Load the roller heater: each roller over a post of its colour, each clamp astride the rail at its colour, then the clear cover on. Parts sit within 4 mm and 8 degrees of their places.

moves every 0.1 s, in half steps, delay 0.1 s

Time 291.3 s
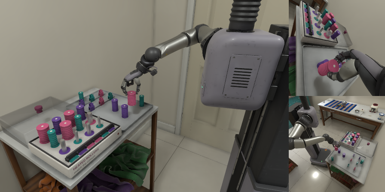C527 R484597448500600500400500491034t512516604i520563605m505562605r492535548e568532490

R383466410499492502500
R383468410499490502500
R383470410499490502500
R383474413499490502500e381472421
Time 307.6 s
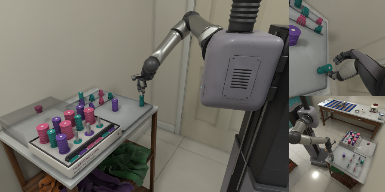C527 R498610476500600500467500595031t512518605i520561605m505561606r492534556e557521487

hold
hold
R499498497
hold
R496498498
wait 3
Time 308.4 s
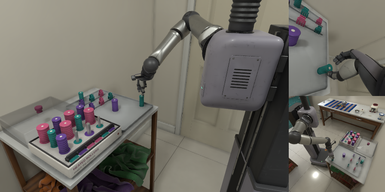C527 R498610476500600500468500595031t512518605i520561605m505561606r492534556e557521487

R501498498
hold
R502506496
R502518496
R502528496503500499500
R501532498
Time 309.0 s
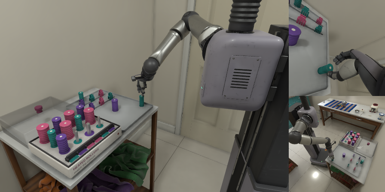C527 R498611476500600500468500595031t512518605i520561605m505561606r492534556e556521487

R501528498t500506500i500496501m500494500
R501518498
R501510498t500506500i500495500m500494500
Ri500493500
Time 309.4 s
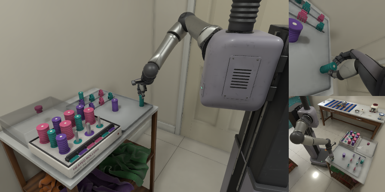C527 R498615476500600501468499595023t513522605i520558606m505557606r492534556e552522486

Rt500502499i500497499m500498499
Rt501508498i500495499m500495498r500500499
Rt502516496i499493498m500493497r500500497
Rt502519494i499491497m499492497
hold
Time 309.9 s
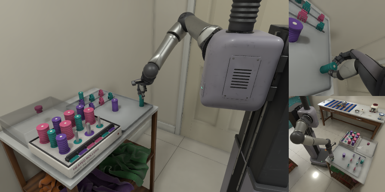C527 R498616476500600501468499595020t512522605i520556606m506555605r492534555e552522486

Rt502518494i498490497m499491497r500500498
R501496498r500500498
R501484498r500500498
R499468497
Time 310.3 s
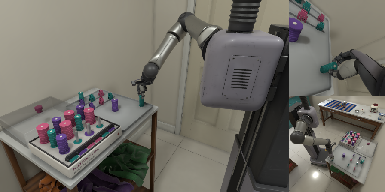C527 R498616476500600501468499595019t513524604i520556605m504555605r492534552e552522486

R497444494500498500500r500500498
R492428485500494500500e540484506
R475424462500482500500
R460432435500472500500r500501498
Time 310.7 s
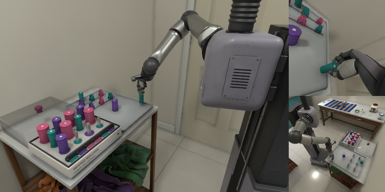C527 R498609475500600501467499594019t513524604i520556606m504555605r492534550e556520487

R444446413500462500500
R436456400500456500500
R431464395500452500500
R431468392500450500500t501517495r500501499
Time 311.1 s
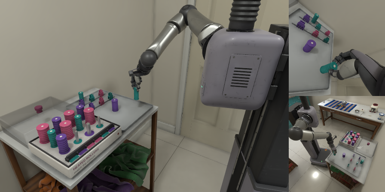C527 R490599464500600501450499587019t513524604i520556606m504555605r492535548e550513484

R431472392500450500500e427468454
R432472391500452500500e432476454
R431474392500452500500e435478452
R431474392500452500500
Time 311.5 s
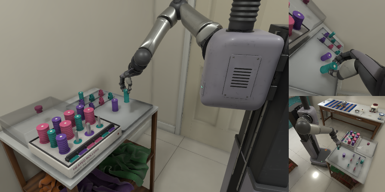C527 R479594447500600501429499570019t512523604i520556605m504555605r492536547e538507476

R431476392498450499500
R432476391497450501500
R433478392499450502500
R432480393499452502500
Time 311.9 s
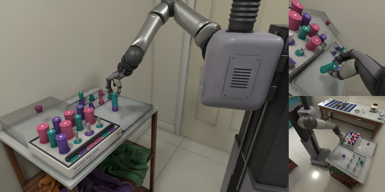C527 R468591430500600501413500549019t512523604i520555605m504555605r492536547e528504467

R432480393500452500500
R431482392500452500500e451504444
R431484392500450500500
R432488393499450502500
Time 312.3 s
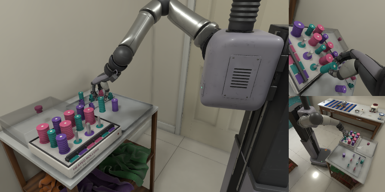C527 R457588413500600501403500524019t512523604i520555605m504555605r492536547e519503458

R432492393499452502500
R434498394499454502500
R442510405499458502500
R454518425499466502500
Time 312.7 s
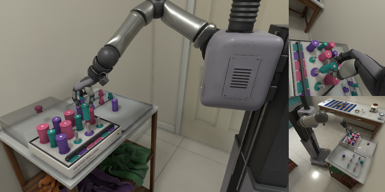C527 R446587396500600501400500497019t512523604i520555605m504555605r492536547e512505448

R470522450499476502500
R485518474
R495512488
R498504495
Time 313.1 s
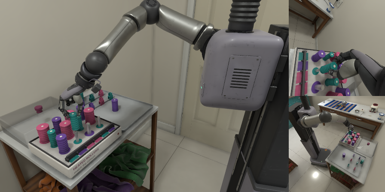C527 R439590387499600500402499481019t512523604i520555605m504555605r492536547e507510441

hold
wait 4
R503498499
R504498500
hold
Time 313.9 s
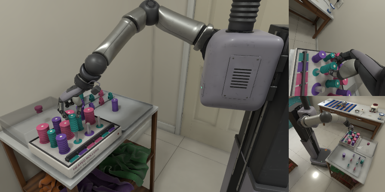C527 R439590386499600500402499480019t512523604i520555605m504555605r492536547e506510441

hold
hold
hold
R503502499
R503506499
